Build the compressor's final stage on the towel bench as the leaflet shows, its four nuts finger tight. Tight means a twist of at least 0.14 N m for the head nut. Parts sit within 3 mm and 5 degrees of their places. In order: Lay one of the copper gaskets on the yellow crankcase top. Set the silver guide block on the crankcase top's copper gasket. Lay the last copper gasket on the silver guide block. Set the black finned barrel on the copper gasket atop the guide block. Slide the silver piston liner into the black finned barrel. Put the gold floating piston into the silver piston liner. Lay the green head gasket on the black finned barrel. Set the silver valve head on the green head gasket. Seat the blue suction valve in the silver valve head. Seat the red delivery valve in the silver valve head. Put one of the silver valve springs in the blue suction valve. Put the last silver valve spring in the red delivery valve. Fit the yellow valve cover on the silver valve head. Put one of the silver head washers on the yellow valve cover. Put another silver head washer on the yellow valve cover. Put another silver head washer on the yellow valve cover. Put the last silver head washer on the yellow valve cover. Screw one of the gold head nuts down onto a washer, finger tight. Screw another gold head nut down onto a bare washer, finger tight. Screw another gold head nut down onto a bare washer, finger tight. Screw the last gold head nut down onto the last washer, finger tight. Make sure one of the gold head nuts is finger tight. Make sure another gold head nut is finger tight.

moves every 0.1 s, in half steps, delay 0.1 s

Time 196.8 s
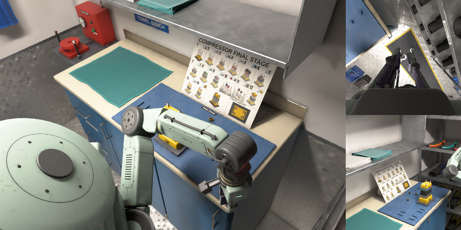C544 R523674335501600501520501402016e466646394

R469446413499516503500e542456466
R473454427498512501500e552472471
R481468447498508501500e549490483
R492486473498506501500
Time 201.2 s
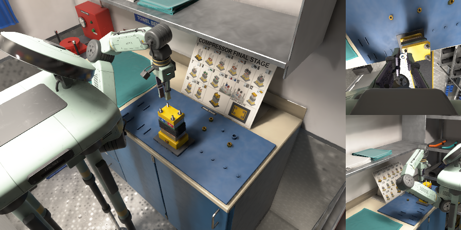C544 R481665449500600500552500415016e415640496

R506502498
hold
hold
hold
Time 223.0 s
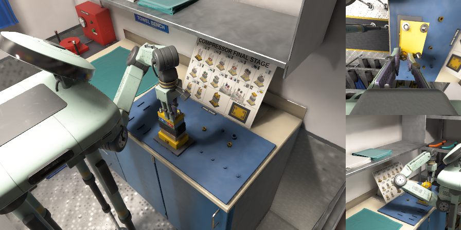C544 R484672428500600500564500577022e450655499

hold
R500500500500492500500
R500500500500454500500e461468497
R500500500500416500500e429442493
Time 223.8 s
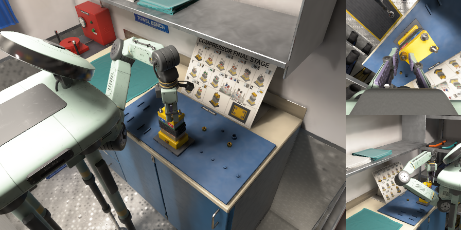C544 R484672428500600500476500597026e435643497

R500500500499396498500e503504501
R500500500500394500500e507508502
R500500500500396500500e504502501
R500500500500394500500e499498498
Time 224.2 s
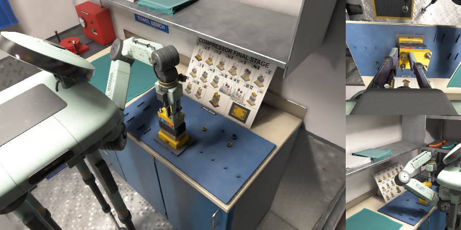C544 R484672428500600500414500550026e435643497

R500500500500394500500e497498499
R500500500500396500500e497498499
R500500500500396500500e507504502
R500500500500396500500e507506502
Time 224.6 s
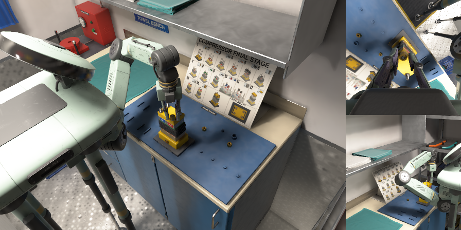C544 R484672428500600500404500472026e435643497

R500500500500396500500e502500499
R500500500500392500500e497496499
R500500500500396500500e496496499
R501500502500396500500e496498499
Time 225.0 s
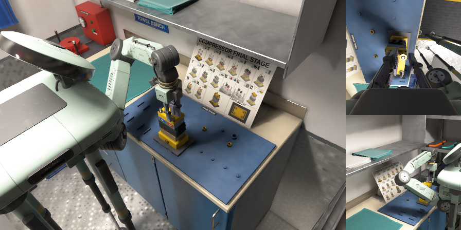C544 R484672428500600500453500412026e434643497

R500500500500394500500e497498499
R500500500500396500500e504504501
R500500500500394500500e504504501
R502500499500394500500e500500500
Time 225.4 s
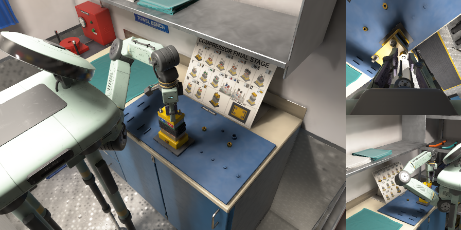C544 R484672428500600500531500405026e435643497

R500500500500394500500e497498499
R500500500500394500500e496498499
R500500500499398498500e503502501
R500500500500402500500e503504503
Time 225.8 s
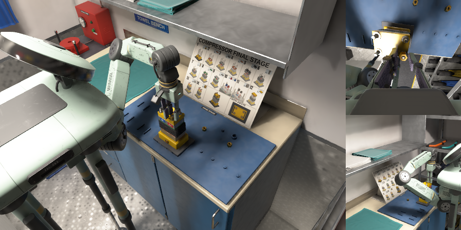C544 R484672428500600500590500456026e434643497

R500500500500438500500
Re498498501
hold
hold
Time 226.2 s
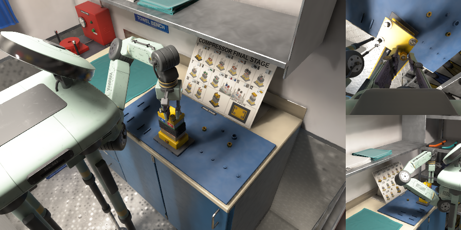C544 R484672428500600500598500482026e434643497

R500500500500500500500
R500500500500500500483
hold
R500500500
hold
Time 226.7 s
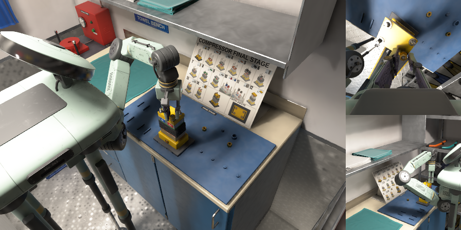C544 R484672428500600500598500482018e434643497

hold
hold
hold
hold
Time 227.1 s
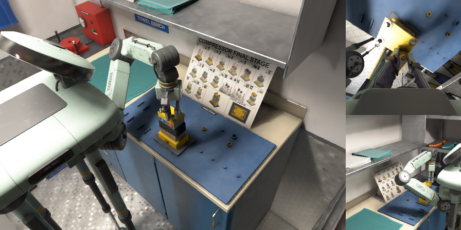C544 R484672428500600500598500482018e434643497

R500500500500544500500
R500500500500590500500
R500500500500606500500
R500500500500606500500e549538503
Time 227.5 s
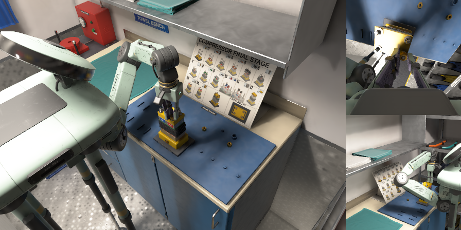C544 R484672428500600500576500435018e446652499

R500500500501604502500e521516500
R500500500501606502500e516512499
R500500500500604500500e510506499
R500500500500606500500e503502501
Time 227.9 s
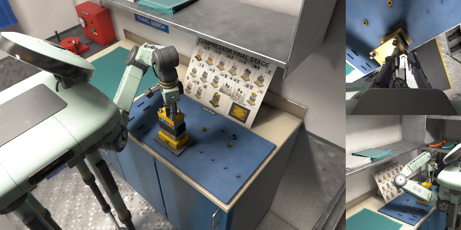C544 R484673428500600500506500400018e450655499

R500500500500606500500e500500500
R500500500500604500500e500500500
R500500500500606500500e499498498
R500500500500604500500e499498498
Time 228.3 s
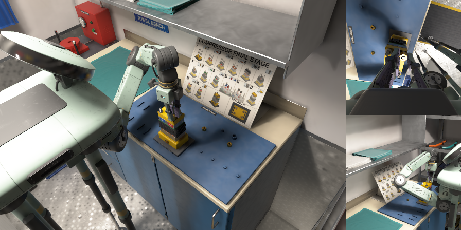C544 R484673428500600500432500427018e450655499

R500500500500604500500e500500500
R500500500500606500500e500500500
R500500500500608500500e500500500
R500500500500606500500e499498498
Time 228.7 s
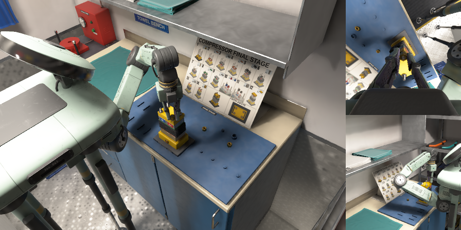C544 R484673428500600500400500499018e450655499

R500500500500604500500e500500500
R500500500500604500500e500500500
R500500500500606500500e500500500
R500500500500606500500e500500500
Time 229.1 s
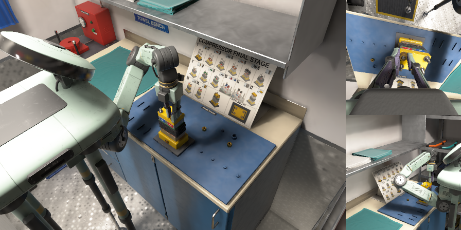C544 R484673428500600500429500571018e450655499

R500500500500606500500e500500500
R500500500502604499500e500498500
R500500500500604500500e500500500
R500500500500604500500e500500500
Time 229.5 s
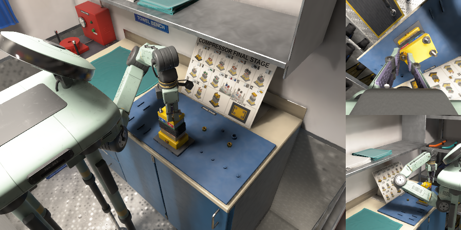C544 R484673428500600500501500600018e450656499

R500500500500608500500e500500500
R500500500500596500500e500500500
R500500500500558500500e499498498
R500500500500522500515
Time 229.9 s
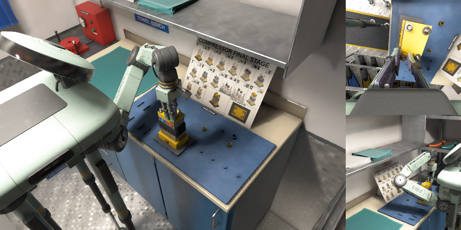C544 R484673428500600500563500578018e450656499

R500500500500504500508
hold
hold
R500500500500492500500
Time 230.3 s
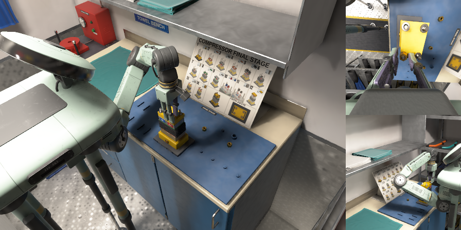C544 R484673428500600500564500577026e450656499

R500500500500454500500e461468497
R500498500500416500500e429442493
R500498500500398500500
R500500500500396500500e446458488
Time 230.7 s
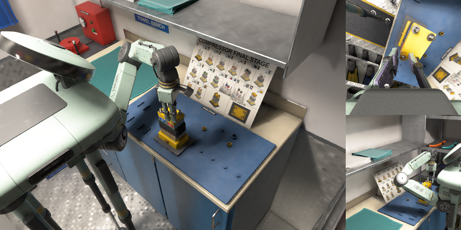C544 R484672428500600500516500599026e438646498

R500500500500394500500e473480494
R500500500499394498500e491496499
R500500500499396498500e503504501
R500500500500394500500e507506502
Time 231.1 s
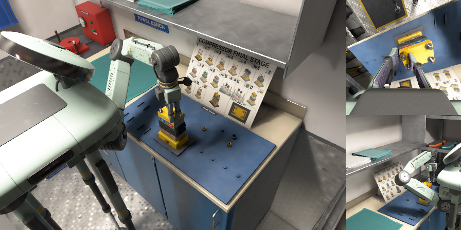C544 R484673428500600500440500580026e435643497

R500500500500394500500e503502501
R500500500500394500500e497498499
R500500500500396500500e496496499
R500500500500396500500e497496499
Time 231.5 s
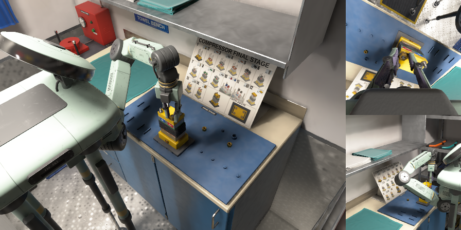C544 R484673428500600500401500513026e435643497

R500500500500394500500e497498499
R500500500500392500500e507506502
R500500500500394500500e508506504
R500500500500396500500e503502501
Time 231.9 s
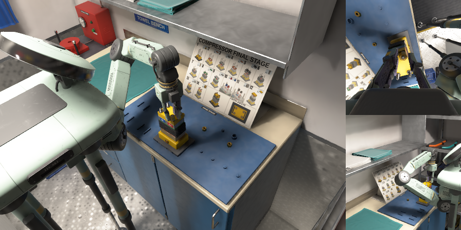C544 R484673428500600500423500437026e435644497

R500500500500396500500e496498499
R500500500500392500500e496498499
R500500500500394500500e496498499
R500500500500396500500e497498499
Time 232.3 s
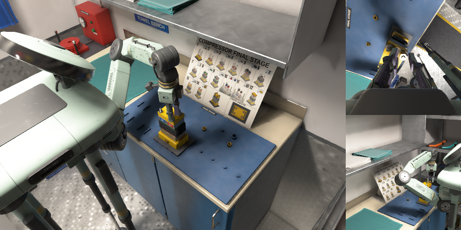C544 R484673428500600500492500400026e434643497

R500500500500396500500e505504503
R500500500500396500500e505504503
R502500499500396500500e498500501
R500500500500394500500e496498499
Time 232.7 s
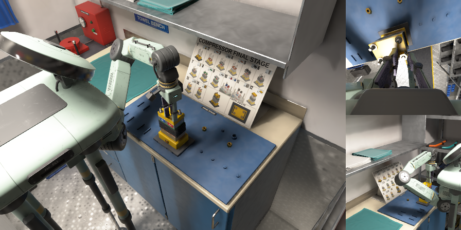C544 R484673428500600500565500424026e435643497

R500500500500392500500e496496499
R500500500499402498500e501502502
R500500500500438500500e503504503
hold
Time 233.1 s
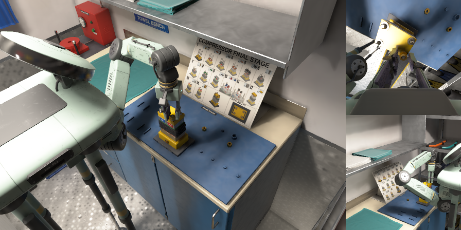C544 R484673428500600500598500481026e434643497

R500500500500498500500
hold
R500500500500500500483
hold
hold
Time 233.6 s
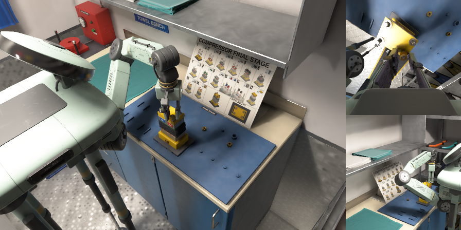C544 R484673428500600500598500482024e434643497

hold
hold
hold
hold
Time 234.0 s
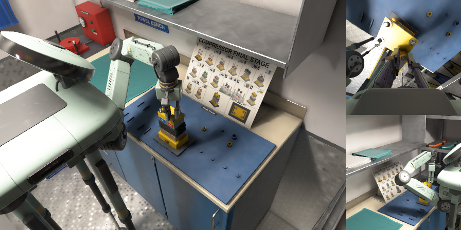C544 R484673428500600500598500482018e434643497

hold
R500500500500544500500
R500500500500590500500
R500500500500606500500
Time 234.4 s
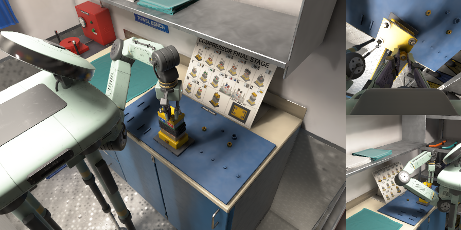C544 R484673428500600500592500461018e442649499

R500500500500606500500e537532505
R500500500500604500500e500500500
R500500500500604500500e498498501
R500500500500606500500e503502501
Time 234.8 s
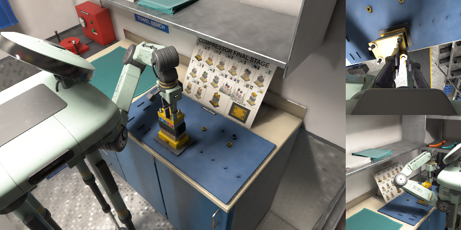C544 R484673428500600500535500406018e447653499

R500500500500606500500e504504501
R500500500500604500500e504504499
R500500500500604500500e502502499
R500500500500604500500e496496499
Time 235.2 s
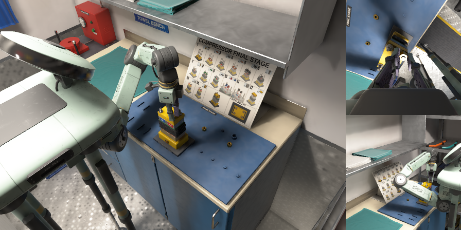C544 R484673428500600500457500410018e448654499

R500500500500606500500e496496499
R500500500500606500500e502500499
R500500500500606500500e504502499
R500500500500604500500e506504500
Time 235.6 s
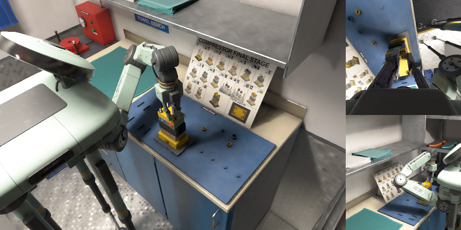C544 R484673428500600500405500469018e447654499

R500500500500604500500e516512499
R500500500500606500500e515510500
R500500500500606500500e506504498
R500500500500604500500e502500499
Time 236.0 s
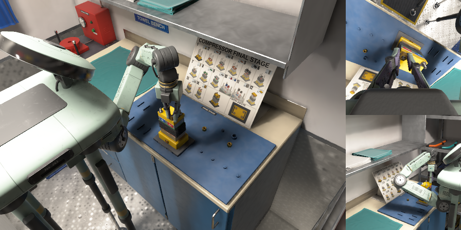C544 R484673428500600500412500547018e450656499

R500500500500604500500e500500500
R500500500500606500500e500500500
R500500500500606500500e499498498
R500500500500606500500e500500500
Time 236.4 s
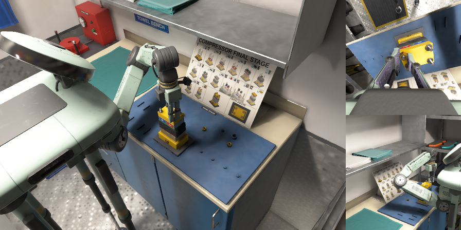C544 R484673428500600500472500596018e450656499

R500500500500606500500e500500500
R500500500500604500500e500498500
R500500500500596500500e500498500
R500500500500560500500e500500500
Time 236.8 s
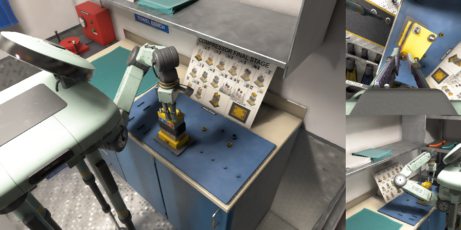C544 R484673428500600500549500587018e450656499

R500500500500522500514
R500500500500504500508
hold
hold
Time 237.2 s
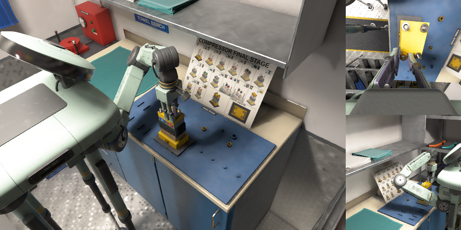C544 R484673428500600500564500576026e450656499

R500500500500492500500
R500500500500454500500e460468498
R500500500500414500500
R498498501500396500500e418434486
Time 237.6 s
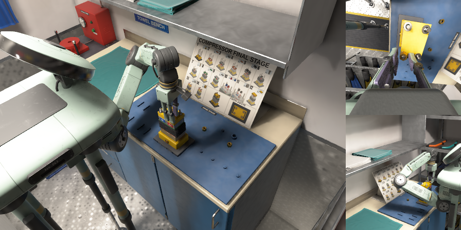C544 R484673428500600500544500590026e442650499

R500500500500398500500e441454487
R500500500500396500500e477482493
R500500500499396498500e493496498
R500500500499396498500e496498499
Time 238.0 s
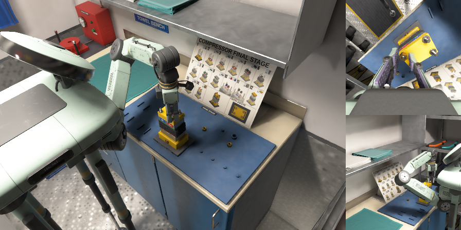C544 R484673428500600500466500594026e434643497

R500500500500396500500e504504501
R500500500500392500500e509506501
R502500499500394500500e504502501
R500500500500396500500e499498498
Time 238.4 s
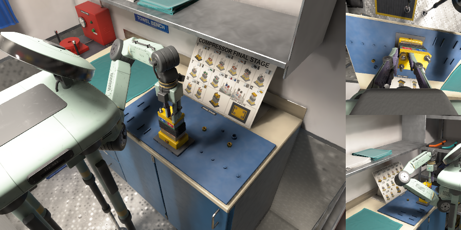C544 R484673428500600500409500541026e435644497

R500500500500394500500e496496499
R500500500500398500500e496496499
R500500500500394500500e507506502
R499500498500394500500e509508503
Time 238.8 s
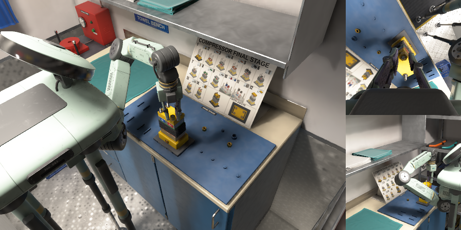C544 R484673428500600500407500463026e435644497

R500500500500396500500e502500499
R500500500500394500500e496496499
R500500500500396500500e496498499
R500500500500396500500e497498499
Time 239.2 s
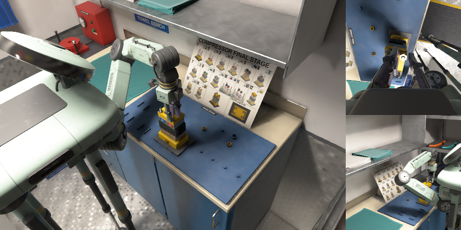C544 R484673428500600500462500408026e435643497

R500500500500392500500e497498499
R499500498500394500500e505504503
R500500500500396500500e505504503
R500500500500394500500e498500501
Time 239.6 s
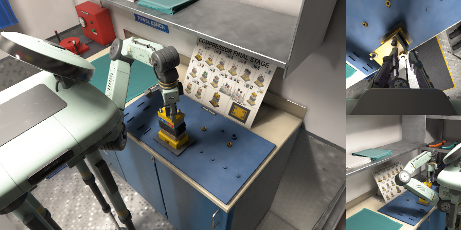C544 R484673428500600500540500408026e435643497

R500500500500394500500e496498499
R500500500499396498500e496498499
R500500500500400500500e501500502
R500500500500438500500e504502501
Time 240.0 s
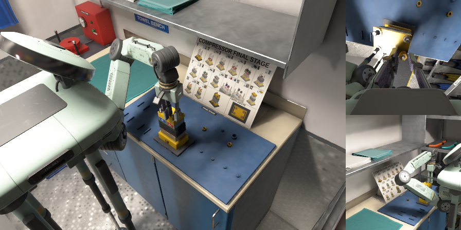C544 R484673428500600500593500464026e434643497

hold
hold
hold
R500500500500500500483
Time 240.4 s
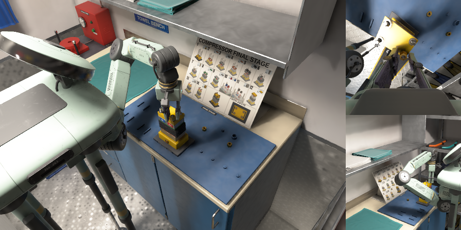C544 R484673428500600500598500482026e435643497

hold
hold
hold
hold
